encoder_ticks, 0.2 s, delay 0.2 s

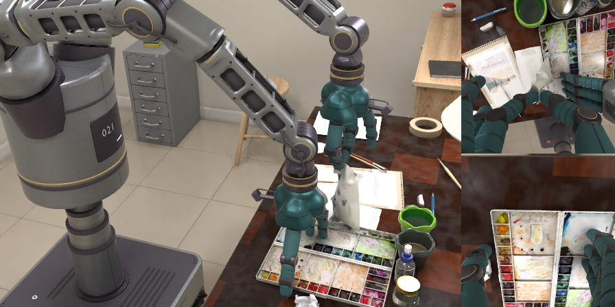R joints 0 73 -6 69 -22 39 -74, 811 -157 25, 0 1 -100, 0 100 1, 202, tips 0 -120 232, 37 117 235, 0 117 235, -37 117 235. L joints -17 69 -20 59 -1 56 87, 868 64 206, 0 0 -100, -21 -98 0, 0, tips 0 18 232, 37 -124 232, 0 -10 235, -37 -124 232. Torso joints 207. Camera 1090 -1214 1017, -34 78 -52, 93 36 -5
2044,2878,1980,2834,1798,2496,1203,202,0,-120,232,37,117,235,0,117,235,-37,117,235,1854,2833,1818,2721,2033,2686,3043,0,0,18,232,37,-124,232,0,-10,235,-37,-124,232,207

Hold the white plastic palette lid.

2039,2885,1974,2830,1796,2496,1210,202,0,-119,232,37,116,235,0,116,235,-37,116,235,1853,2824,1817,2722,2033,2694,3041,0,0,9,228,37,-124,232,0,5,228,-37,-125,232,206
